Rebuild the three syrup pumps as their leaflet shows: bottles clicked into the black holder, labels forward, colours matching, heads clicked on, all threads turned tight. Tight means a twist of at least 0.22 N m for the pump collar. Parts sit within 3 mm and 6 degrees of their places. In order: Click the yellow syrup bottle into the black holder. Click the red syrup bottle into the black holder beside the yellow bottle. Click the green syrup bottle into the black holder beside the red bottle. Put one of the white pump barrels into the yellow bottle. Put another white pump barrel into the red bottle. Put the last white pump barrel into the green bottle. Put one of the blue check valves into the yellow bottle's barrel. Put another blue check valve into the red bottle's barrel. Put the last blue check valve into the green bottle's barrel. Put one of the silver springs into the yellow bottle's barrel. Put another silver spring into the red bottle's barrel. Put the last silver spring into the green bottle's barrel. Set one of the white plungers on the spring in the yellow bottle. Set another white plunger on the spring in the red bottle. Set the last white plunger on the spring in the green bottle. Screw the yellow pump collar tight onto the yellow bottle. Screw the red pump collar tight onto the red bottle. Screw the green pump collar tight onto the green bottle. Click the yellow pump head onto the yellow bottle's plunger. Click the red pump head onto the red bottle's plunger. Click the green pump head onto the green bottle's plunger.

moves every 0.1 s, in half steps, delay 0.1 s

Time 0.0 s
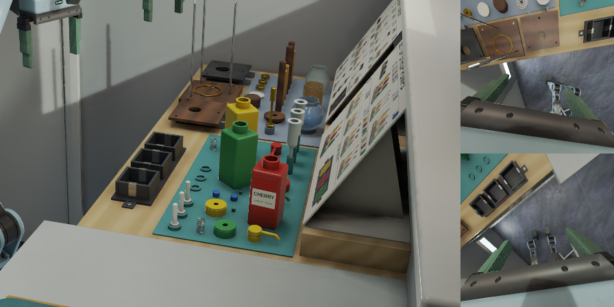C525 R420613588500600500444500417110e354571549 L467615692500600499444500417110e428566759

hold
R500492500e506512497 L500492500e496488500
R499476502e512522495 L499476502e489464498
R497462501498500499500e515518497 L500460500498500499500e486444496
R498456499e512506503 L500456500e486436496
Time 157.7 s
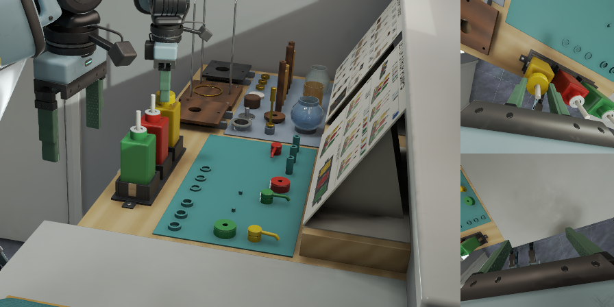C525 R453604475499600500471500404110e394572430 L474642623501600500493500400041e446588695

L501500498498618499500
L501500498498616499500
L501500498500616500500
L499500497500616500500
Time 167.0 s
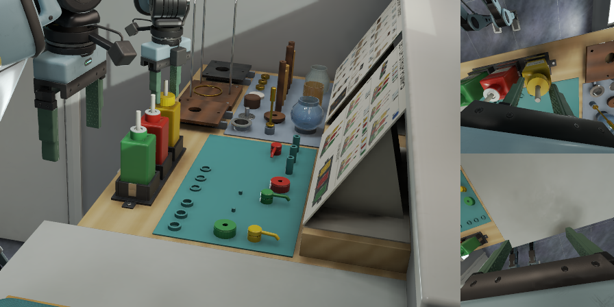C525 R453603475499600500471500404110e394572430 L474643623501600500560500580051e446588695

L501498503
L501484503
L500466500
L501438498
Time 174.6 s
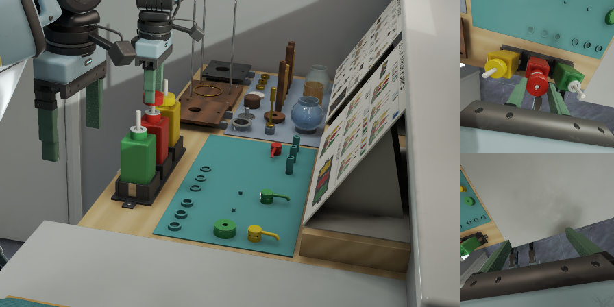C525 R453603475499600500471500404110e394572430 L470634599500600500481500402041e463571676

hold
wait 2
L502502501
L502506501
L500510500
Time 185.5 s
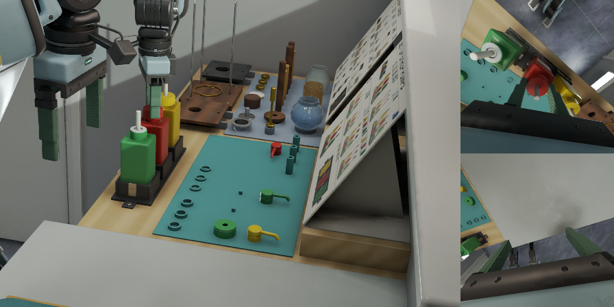C525 R453603475499600500471500404110e394572430 L470642600501600500496500600041e465578676

L499500497499616502500e500500500
L499500497499616502500
L499500497500616500500
L499500497498606499500
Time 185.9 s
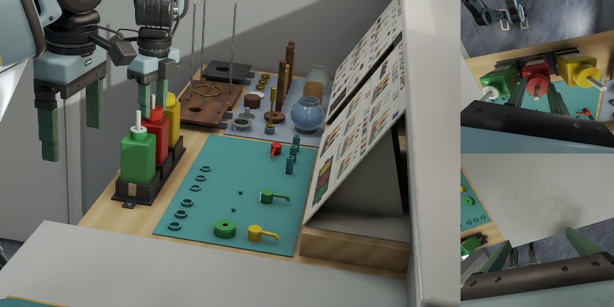C525 R453603475499600500471500404110e395573430 L470642600501600500573499568041e465579676

L499500497498588499500e498498503
L499500497500562500500
L499500497500532500500
hold
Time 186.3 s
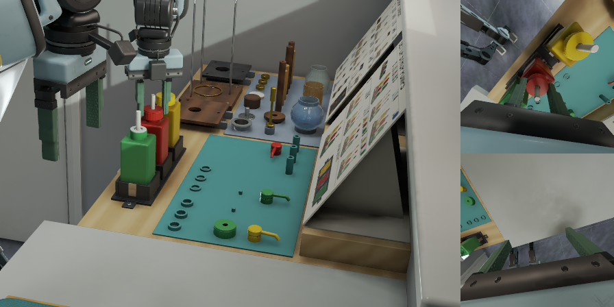C525 R453603475499600500471500404110e395572430 L470642600501600500596499529041e465579676

hold
L499500497500500500510
L499500497500500500509
hold
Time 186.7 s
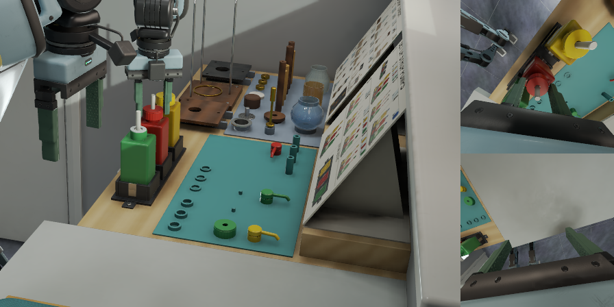C525 R453603475499600500471500404110e395573430 L470642599501600500596499527051e465579676

hold
L501500503498498499500
L499500502500478500500
L500500500500452500500
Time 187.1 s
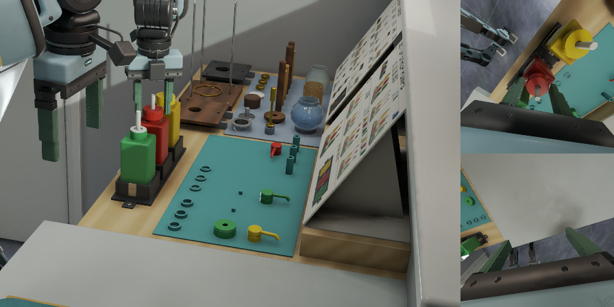C525 R453603475499600500471500404110e394573430 L470642599501600500595499530050e465579676

L501500498500424500500
L500500500500400500500e499496502
L500500500500390500500
L500498500500386500500e498492503
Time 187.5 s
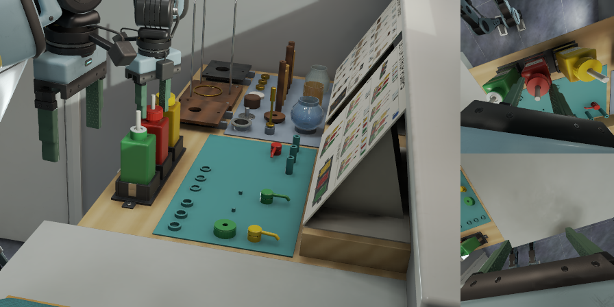C525 R453603475499600500471500404110e395573430 L470642599501600500560499580050e465579676

L500500500500386500500
L500500500500386500500
L500500500500386500500e499492497
L500500500500386500500
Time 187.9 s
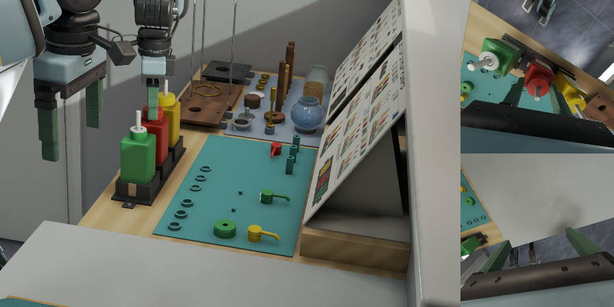C525 R453603475499600500471500404110e395573430 L470642599501600500469500595050e465578676

L500500500500386500500
L500500500500386500500e499492497
L500500500500386500500
L500500500500386500500
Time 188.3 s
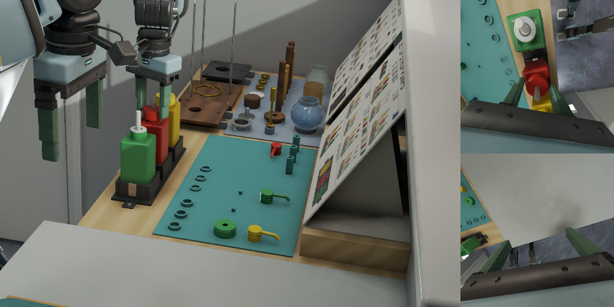C525 R453603475499600500471500404110e395573430 L470642599501600500413501549050e465577676

L499500502500386500500e498494499
L500500500500386500500
L500500500500386500500
L500500500500386500500e499492497
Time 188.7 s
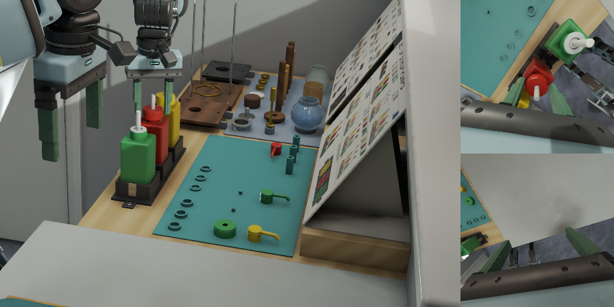C525 R453603475499600500471500404110e395573430 L470642599501600500406501467050e465576676

L500500500500386500500
L500500500500386500500
L500500500500386500500e499496502
L500500500500388500500
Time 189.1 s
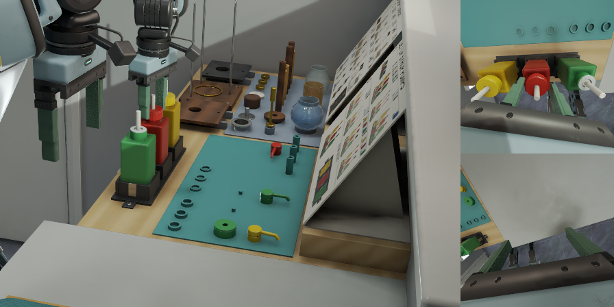C525 R453603475499600500471500404110e395573430 L470642599501600500474501404050e465574675

L500500500500404500500e498490499
L500500500500424500481
L500500500498456499500
L500500500500484500500
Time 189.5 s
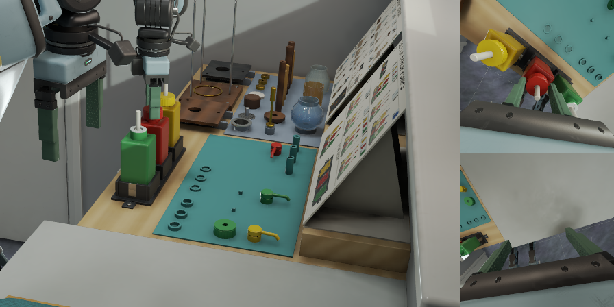C525 R453603475499600500471500404110e395572430 L470642600501600500529500404041e464573675

hold
L501500498498502499500
L501500498498522499500
L501500498500548500500
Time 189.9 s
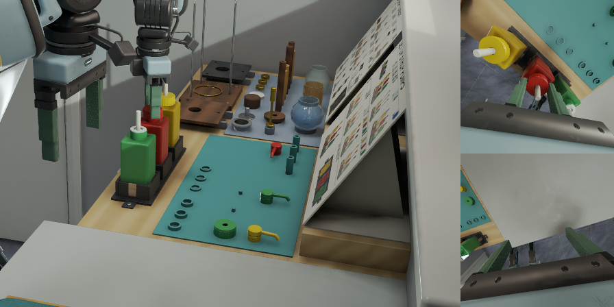C525 R453603475499600500471500404110e395572430 L470642600501600500528500404041e464573675

L501500498500578500500e501500498
L501500498498600499500
L501500498498612499500
L501500498500616500500e502508501
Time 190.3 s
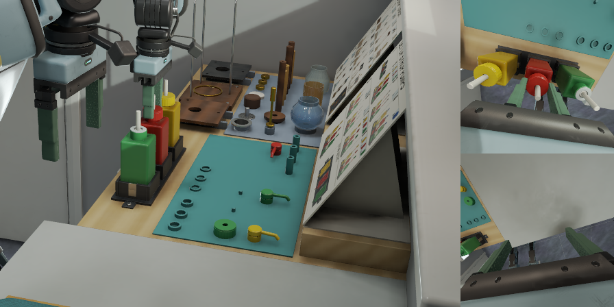C525 R453603475499600500471500404110e394572430 L470642600501600500468501405041e464574675

L499500497500616500500
L499500497499616502500e500502500
L499500497499616502500
L499500497500614500500
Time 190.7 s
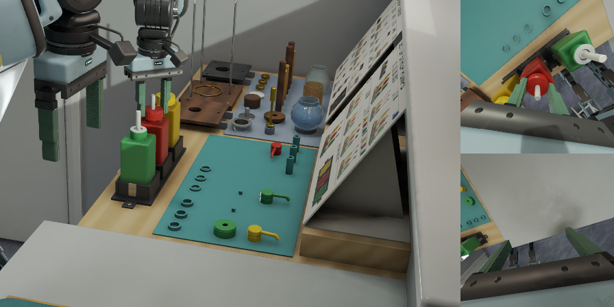C525 R453604475499600500471500404110e395573430 L470643600501600501404501472041e465576676

L499500497497616501500e499504502
L499500497499616502500
L499500497500616500500
L499500497499616502500e501504498
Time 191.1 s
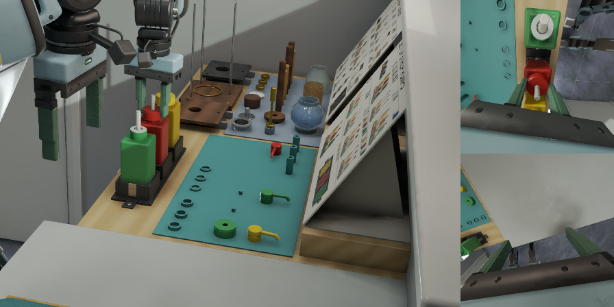C525 R453603475499600500471500404110e394572430 L470643600501600501416501554041e465577676

L499500497499616502500
L499500497499614502500
L499500497500616500500e501504503
L499500497500616500500
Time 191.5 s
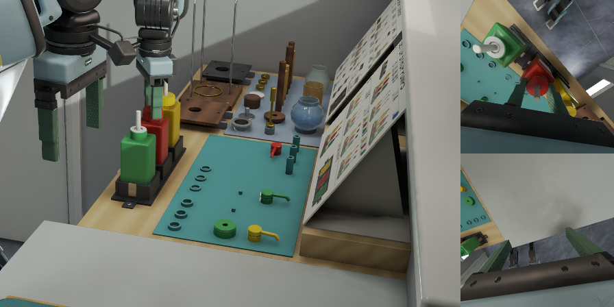C525 R453603475499600500471500404110e394572430 L470643600501600500474500597041e465578676

L499500497500616500500e501500498
L499500497500616500500
L499500497500616500500
L499500497500614500500e501504503
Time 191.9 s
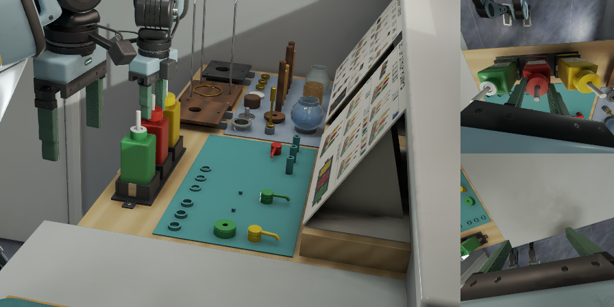C525 R453603475499600500471500404110e394572430 L470643600501600500565499576041e465579676

L498500499500598500500
L499500497500576500500
L499500497500546500500
hold
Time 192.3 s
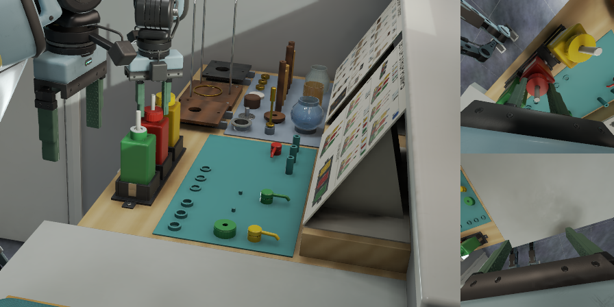C525 R453603475499600500471500404110e394572430 L470643600501600500595499532041e465580676

L499500497500504500500
hold
L500500500
hold
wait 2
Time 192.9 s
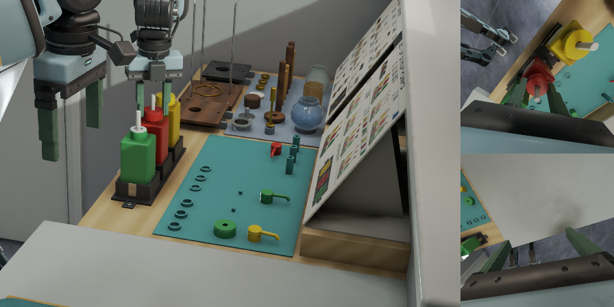C525 R453603475499600500471500404110e394572430 L470643600501600500596499528041e465580676

L500500500500500500510
L500500500500500500509
hold
L500500500500484500500
L499500497500458500500
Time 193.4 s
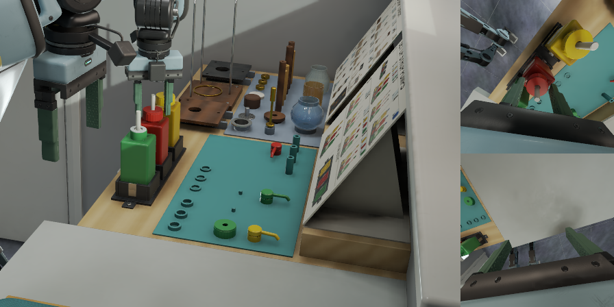C525 R453603475499600500471500404110e394572430 L470643600501600500596499528050e465580676

L499500497500428500500
L500500500500404500500e499494497
L499500502500390500500
L500500500500388500500
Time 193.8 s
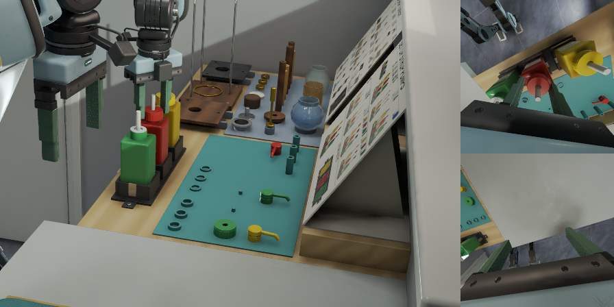C525 R453604475499600500471500404110e395573430 L470643599501600500563499577050e465580676

L500500500500386500500e499492497
L500500500500384500500
L500498500500384500500
L500500500500386500500e499496502
